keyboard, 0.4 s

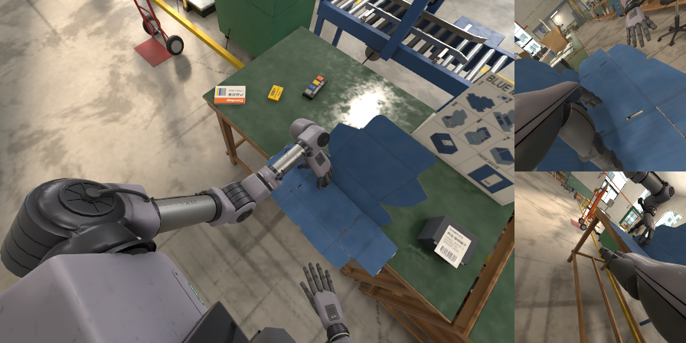R 208 846 -154, -4 98 20, -19 -20 96, 28, tips 56 104 74, 30 143 97, 5 150 106, -20 145 98, -44 120 88. L 215 750 271, 0 100 -1, -70 0 71, 96, tips 15 12 123, 25 -101 126, 5 -106 125, -16 -106 122, -40 -102 103. Base. Camera 1597, 0 93 36, 100 0 0

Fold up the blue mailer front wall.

R> d3 f10 w47 k1 L> f22 index 0 -1 0
